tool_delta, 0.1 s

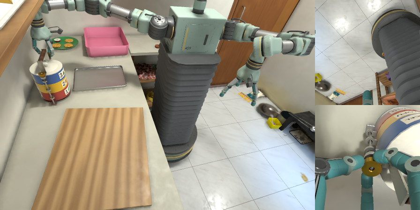R -554 522 893, 0 100 0, -8 0 -100, 21, tips 0 -13 142, 19 7 145, -19 10 146. L 438 495 639, 0 100 0, -98 0 -18, 142, tips 0 82 147, 71 -41 147, -71 -41 147. Base. Camera 732, 7 69 72, 99 -10 0

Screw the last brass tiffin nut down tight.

R503499499500500533485t500502499i485496493m516492492 L500499500500500500500 B500500500
